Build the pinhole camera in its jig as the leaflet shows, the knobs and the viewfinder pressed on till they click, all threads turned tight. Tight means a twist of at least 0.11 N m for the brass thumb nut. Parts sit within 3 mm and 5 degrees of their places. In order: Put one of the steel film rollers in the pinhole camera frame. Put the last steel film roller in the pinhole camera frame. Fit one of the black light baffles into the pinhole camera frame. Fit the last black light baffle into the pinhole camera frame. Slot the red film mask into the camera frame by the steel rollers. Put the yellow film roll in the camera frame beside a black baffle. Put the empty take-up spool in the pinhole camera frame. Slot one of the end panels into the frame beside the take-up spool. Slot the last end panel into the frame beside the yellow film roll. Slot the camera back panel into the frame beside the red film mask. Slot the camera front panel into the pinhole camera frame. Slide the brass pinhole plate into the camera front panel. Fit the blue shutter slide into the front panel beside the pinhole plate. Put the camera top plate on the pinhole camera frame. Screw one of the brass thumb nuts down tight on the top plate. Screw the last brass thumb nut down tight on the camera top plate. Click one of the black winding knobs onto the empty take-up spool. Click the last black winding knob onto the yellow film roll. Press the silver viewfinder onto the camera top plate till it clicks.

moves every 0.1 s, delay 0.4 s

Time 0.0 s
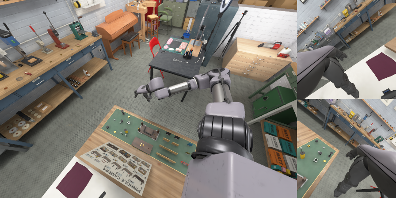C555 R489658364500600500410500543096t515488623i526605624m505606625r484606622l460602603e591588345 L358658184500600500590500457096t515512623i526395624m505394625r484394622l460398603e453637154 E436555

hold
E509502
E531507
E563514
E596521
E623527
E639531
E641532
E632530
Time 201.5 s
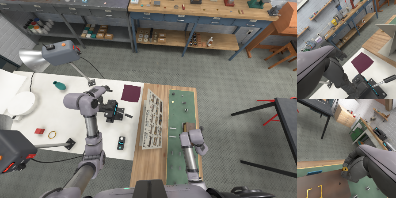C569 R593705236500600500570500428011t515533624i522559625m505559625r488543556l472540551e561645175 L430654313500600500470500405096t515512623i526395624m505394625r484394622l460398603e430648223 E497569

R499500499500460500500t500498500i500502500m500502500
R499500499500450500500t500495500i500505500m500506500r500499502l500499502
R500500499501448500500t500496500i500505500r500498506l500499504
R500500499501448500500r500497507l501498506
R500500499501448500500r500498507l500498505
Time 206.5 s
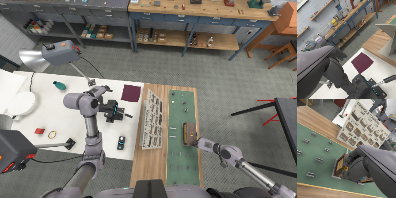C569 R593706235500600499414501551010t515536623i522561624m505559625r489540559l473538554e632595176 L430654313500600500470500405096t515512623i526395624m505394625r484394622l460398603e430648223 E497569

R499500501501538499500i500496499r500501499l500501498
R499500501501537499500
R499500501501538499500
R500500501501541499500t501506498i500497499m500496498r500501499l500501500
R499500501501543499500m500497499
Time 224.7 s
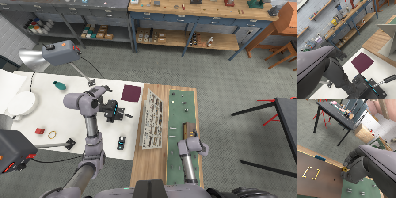C569 R593705235500600498599500485020t515529624i522564624m505564625r488543556l472540551e557636159 L430654313500600500470500405096t515512623i526395624m505394625r484394622l460398603e430648223 E497569

R500500499501449501500r500499505l500499504
R500499499501448501500r500499505l500499503
R500499499501448501500r500499504
R500500500500448501500m500500501r500499503l500500501
R501500500500452501500
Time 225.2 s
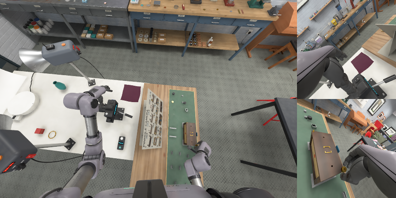C569 R593705238501600498569500573024t515527624i522566625m505566625r488542561l473538557e576619147 L429654314500600500471500404096t515512623i526395624m505394625r484394622l460398603e431647224 E497569

R501499501501459501500
R501499500500461501500
R500499500500461501500
R500500500500460500500
R501500501499461500500
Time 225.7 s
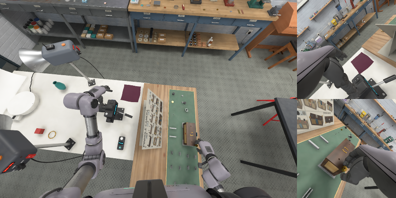C569 R593705235502600500486501599024t515527624i522566625m505566626r489540566l473538559e604607149 L430654314500600500470500405096t515512623i526395624m505394625r484394622l460398603e430648223 E497569

R501500501499461500500
R501499501499460501500
R500499500499456501500
R499499501499451501500
R500499501499449501500
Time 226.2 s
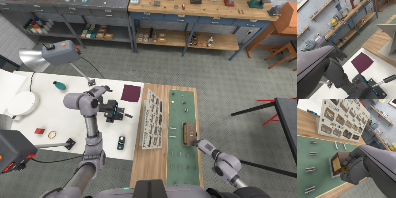C569 R593705235502600501424501565024t515527624i522566625m505566626r489540566l473538559e629595171 L430654313500600500470500405096t515512623i526395624m505394625r484394622l460398603e430648223 E497569

R500499501498449500500
R501500501499450499500
R500500501499449499500
R501500501499449499500
R501500501499452499500
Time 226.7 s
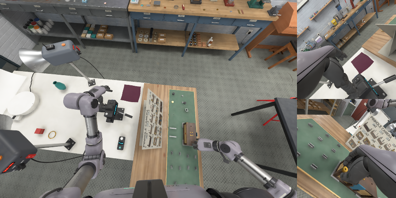C569 R593705235500600503401500485024t515527624i522566625m505566626r489540566l473538559e629606182 L430654313500600500470500405096t515512623i526395624m505394625r484394622l460398603e430648223 E497569

R500500500498467498500
R500500500498487498500
hold
hold
Rt500501500i500498500m500498500
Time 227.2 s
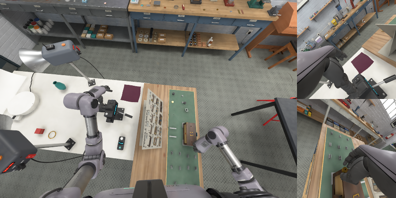C569 R593705235497600502450500413024t515527624i522566625m505566626r489540566l473538559e607631183 L430654313500600500470500405096t515512623i526395624m505394625r484394622l460398603e430648223 E497569

R500501500500501499500t500504500i500495500m500494500
R501501501500502499500i499495500
R500501501500504500500t500504500i500495500
R500500500500505500500t500504500
R501500500500509500500t500501500m500497499
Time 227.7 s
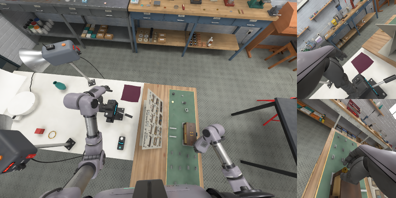C569 R593705235498600501455500411023t515528624i522565625m505565626r489540566l473538559e605633183 L430654313500600500470500405096t515512623i526395624m505394625r484394622l460398603e430648223 E497569

R501500500500515500500t500504499i500497499m500496498r500500498l500500499
R501500500500530500500t500508497i500495498m500494497r500500497l500500497
R500500500501545500500
R501499500501553501500t501509498i500495499m500493498r500500497
R501499500501556501500m500492498r500500497l500500498
